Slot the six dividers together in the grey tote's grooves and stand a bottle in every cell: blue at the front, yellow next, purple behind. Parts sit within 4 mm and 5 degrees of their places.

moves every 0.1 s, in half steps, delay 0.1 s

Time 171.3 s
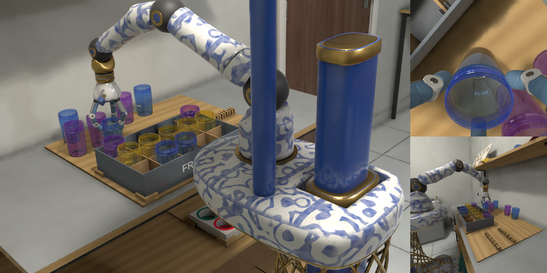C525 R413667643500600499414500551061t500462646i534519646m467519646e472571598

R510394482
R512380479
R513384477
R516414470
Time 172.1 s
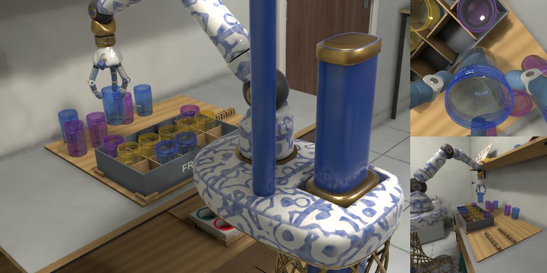C525 R422635627500600500414500551061t500462646i534519646m467519646e484548585

R564502384
R565502382
R565504382
R561504384
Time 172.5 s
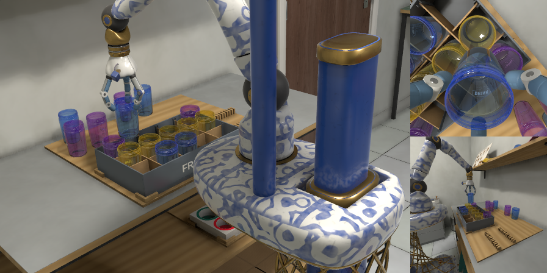C525 R436636602499600500414499551061t500462646i534519646m467519646e497534571

R557504394
R544502421
R526500450
R511500476
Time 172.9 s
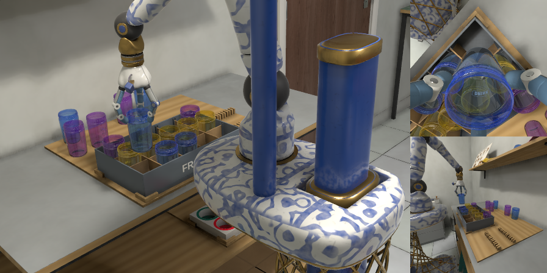C525 R447637583500600500414499551061t500462646i534519646m467519646e510528560

hold
hold
hold
R500516500498500499500m509494497
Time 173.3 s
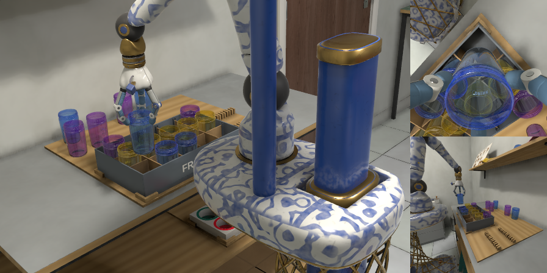C525 R448637581500600500414500551061t500462646i534519646m467519646e511528559

R500534500
R500558500
R500578500
R500590500
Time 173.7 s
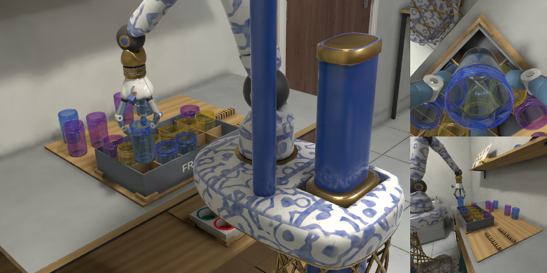C525 R448646581501600499414501551061t500462646i534519646m467519646e507529561

R500588500
R502574501
R502556501t500505499i492496499m507495499
R500536500t500502500i497499500m502498500
